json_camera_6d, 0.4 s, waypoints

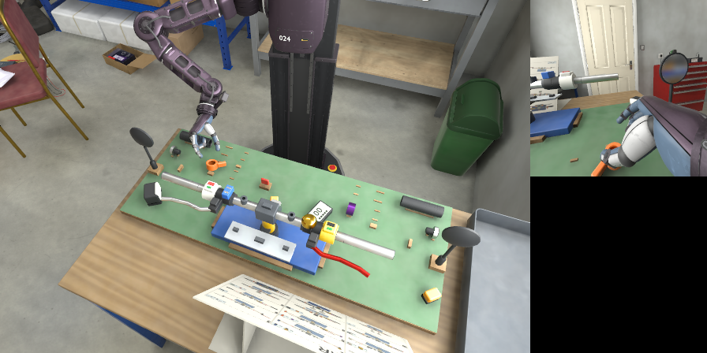R -173 -78 1056, 38 92 9, -79 38 -49, 31, tips 13 10 104, 13 69 105, 5 37 62, -9 34 56, -18 34 49. Base. Camera 1725, -5 -59 -80
{"arm": {"position": [-0.173, -0.078, 1.056], "rotation": [0.487, -0.113, -0.866, -0.785, 0.378, -0.491], "gripper": 0.031, "thumb": [0.013, 0.010, 0.104], "index": [0.013, 0.069, 0.105], "middle": [0.005, 0.037, 0.062], "ring": [-0.009, 0.034, 0.056], "little": [-0.018, 0.034, 0.049]}, "base": [0.000, 0.000, 0.000]}

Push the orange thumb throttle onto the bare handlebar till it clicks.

{"arm": {"position": [-0.171, -0.047, 1.089], "rotation": [0.487, -0.100, -0.868, -0.789, 0.375, -0.486], "gripper": 0.031, "thumb": [0.013, 0.010, 0.104], "index": [0.013, 0.069, 0.105], "middle": [0.005, 0.037, 0.062], "ring": [-0.009, 0.034, 0.055], "little": [-0.018, 0.034, 0.049]}, "base": [0.000, 0.000, 0.000]}
